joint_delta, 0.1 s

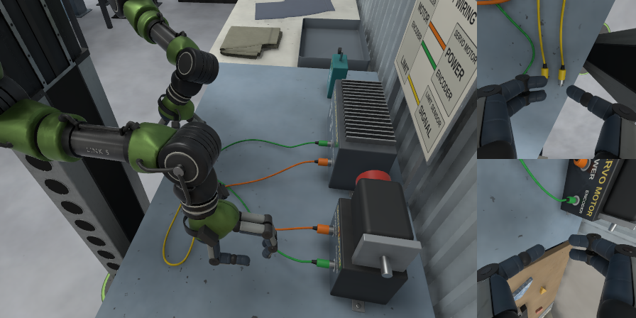R joints 3 -21 112 -13 -86 -9, 431 -270 137, 70 -9 -71, 71 25 66, 33, tips 0 -25 130, 12 25 131, -12 25 130. L joints -41 -26 109 33 -105 56, 172 64 78, 2 -2 -100, -97 -22 -2, 27, tips 0 22 129, 12 -21 130, -12 -21 130. Torso joints 844. Base. Camera 460 -523 645, -16 68 -71, 98 19 -4

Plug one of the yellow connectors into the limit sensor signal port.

R500500500500500500501t500500500i500500500m500500500 L474495484512525525499t500500500i500500500m500500500
